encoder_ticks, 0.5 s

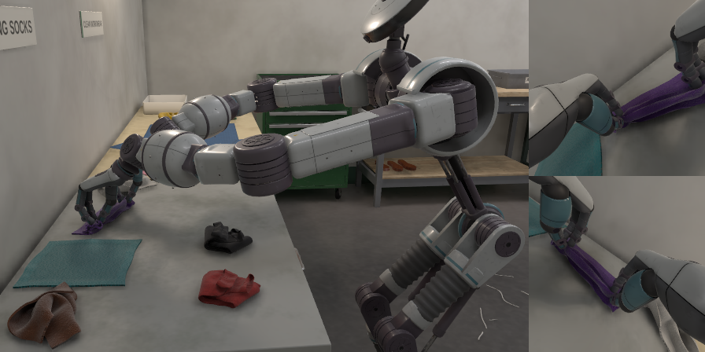R joints 109 45 -92 86 46 -49 57, 927 -236 838, 14 0 -99, 99 4 14, 1, tips 22 47 153, 30 68 155, 6 68 154. L joints 108 16 -88 67 43 -54 57, 980 -59 840, 14 -2 -99, -98 15 -14, 0, tips 23 -49 152, 30 -71 154, 6 -69 154. Torso joints 393. Base. Camera 666 1332 1394, -12 -95 -30, -99 12 1
3292,2562,1006,3030,2571,1490,2692,1,22,47,153,30,68,155,6,68,154,3279,2226,1047,2811,2538,1432,2693,0,23,-49,152,30,-71,154,6,-69,154,393,0,0,2048

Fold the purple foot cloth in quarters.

3308,2557,1015,3020,2604,1475,2664,0,23,62,148,30,56,151,7,65,152,3290,2223,1058,2803,2561,1420,2670,0,23,-60,149,30,-61,151,6,-66,152,392,0,0,2048
